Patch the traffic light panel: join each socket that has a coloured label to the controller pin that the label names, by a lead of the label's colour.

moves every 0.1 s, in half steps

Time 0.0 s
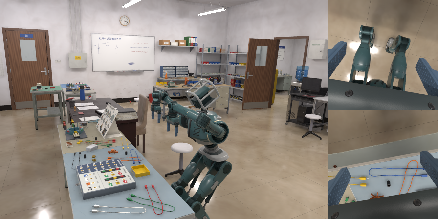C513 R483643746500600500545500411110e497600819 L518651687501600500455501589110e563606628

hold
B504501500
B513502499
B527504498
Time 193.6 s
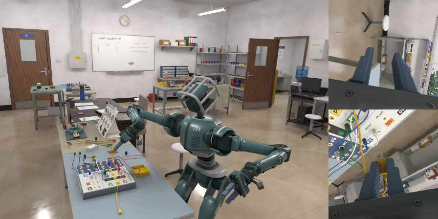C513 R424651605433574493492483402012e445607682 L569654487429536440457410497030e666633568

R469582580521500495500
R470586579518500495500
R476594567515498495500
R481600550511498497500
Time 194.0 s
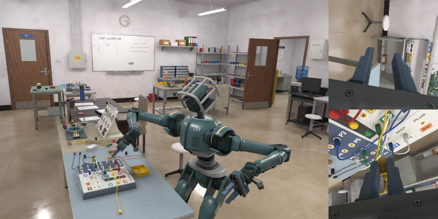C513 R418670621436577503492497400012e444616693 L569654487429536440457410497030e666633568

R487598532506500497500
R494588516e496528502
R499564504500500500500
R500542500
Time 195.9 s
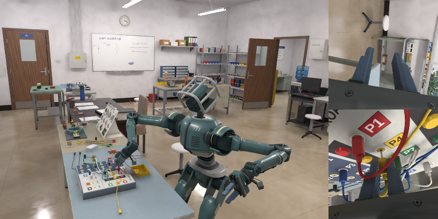C513 R416693626436577505493500400012e442624693 L569654487429536440457410497030e666633568

R500510500
R500512500
R500512500
hold
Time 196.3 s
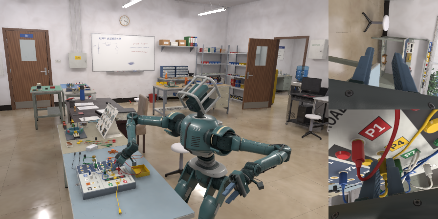C513 R416694626436577505492500400012e442625692 L569654487429536440457410497030e666633568

hold
R499508501
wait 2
R500514500
R500520500
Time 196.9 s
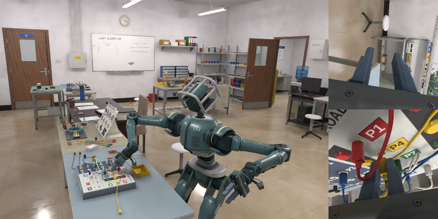C513 R416695626436577505492500400012e442625692 L569654487429536440457410497030e666633568

R500524500
R499528501
R500530503
R500534503
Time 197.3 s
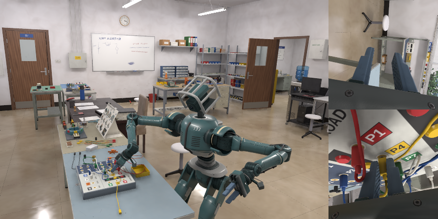C513 R416696626435576506492501400012e442626691 L569654487429536440457410497030e666633568

hold
hold
hold
hold
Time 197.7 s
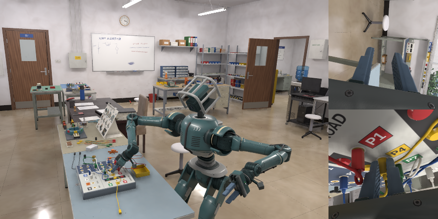C513 R416697626435576506491501400012e442627691 L569654487429536440457410497030e666633568

hold
hold
hold
hold
R499516501
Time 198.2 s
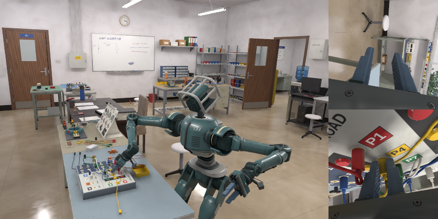C513 R416697626435576506491500400012e442627691 L569654487429536440457410497030e666633568

R500508500
R500502500
R500498500
R500496500
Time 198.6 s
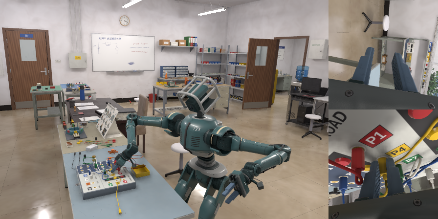C513 R416697626437577506492501400012e442626691 L569654487429536440457410497030e666633568

hold
hold
R500500500500500500500
hold
hold
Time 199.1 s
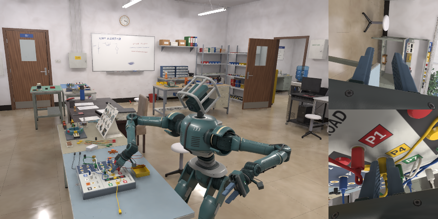C513 R416697626437578506492501400012e442626691 L569654487429536440457410497030e666633568

hold
R501500501499500501510
R500500500499500501509
hold
hold
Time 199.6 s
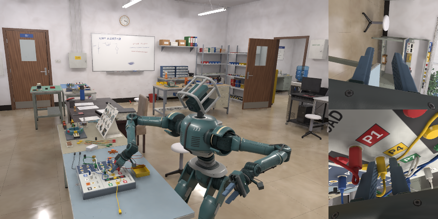C513 R416697625437577506492501400020e442626691 L569654487429536440457410497030e666633568

R506496505500498500500
R519478504
R531456493499500499510
R537430472497502494500
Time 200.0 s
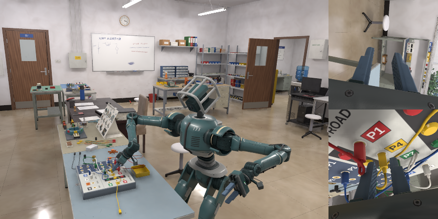C513 R419692625437577505492500400026e442624692 L569654487429536440457410497030e666633568

R538420448495504487500
R531430425492508476500
R524448413489514468500
R523466404486518462500
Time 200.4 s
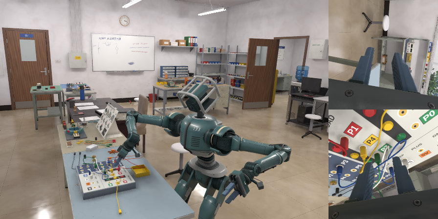C513 R426677610450587504485496401030e443618682 L569654487429536440457410497030e666633568

R525480403481520458500
R525490406477520457500
R522492409476524458500
R522496411473526459500
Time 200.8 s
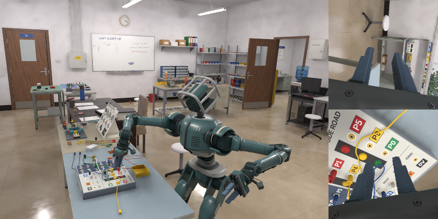C513 R431674590479598496467489406030e444620667 L569654487429536440457410497030e666633568

R521500413472528460500
R520502417470530461500
R520502417470532461500
R520504417467534462500
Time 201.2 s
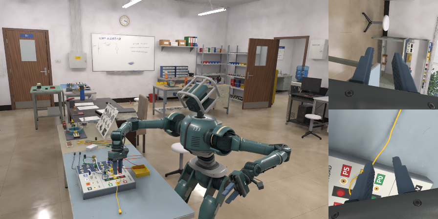C513 R436674572506597477444484419030e446626658 L569654487429536440457410497030e666633568

R521508416469534463500
R520512417470534464500
R520520417469536466500
R518534419470538467500
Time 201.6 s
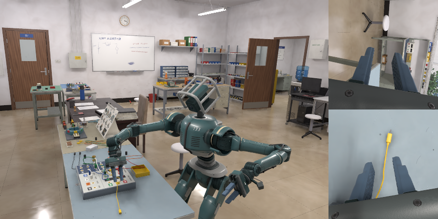C513 R440677554522585453421487440030e449635652 L569654487429536440457410497030e666633568

R517550426472536468500
R516568436474534473500
R512582449478532477500
R510586463484524482500
